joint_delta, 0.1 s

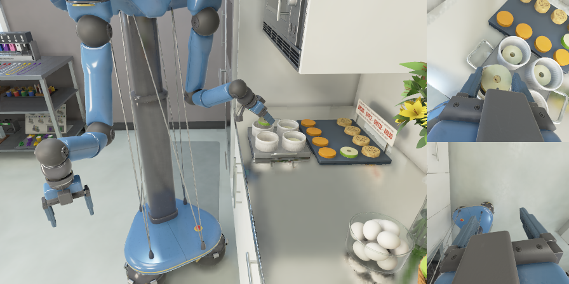R joints 29 15 102 1 -117 -29, 474 -426 45, 0 0 -100, 0 -100 0, 94. L joints 13 -21 140 -42 -101 62, 295 413 102, 1 69 -73, 100 -2 1, 66. Torso joints 750. Base. Camera 1266 -356 680, -77 40 -50, 46 89 -1

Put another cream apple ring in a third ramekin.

L478491485490488543497 B500500500
